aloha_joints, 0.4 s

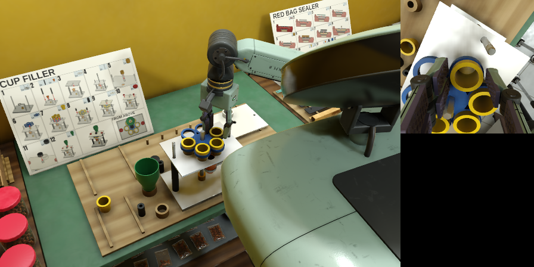R joints 65 107 -63 121 -61 103 -63, 580 3 206, 0 0 -100, -80 -60 0, 44. Torso joints 618. Base. Camera -91 338 864, 68 -29 -67, -38 -93 2
[1.134, 1.859, -1.097, 2.119, -1.069, 1.795, -1.106, 0.37, 0.618, 0.000, 0.000, 0.000]

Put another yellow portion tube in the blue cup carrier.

[1.125, 1.883, -1.065, 2.087, -1.037, 1.820, -1.111, 0.37, 0.618, 0.000, 0.000, 0.000]
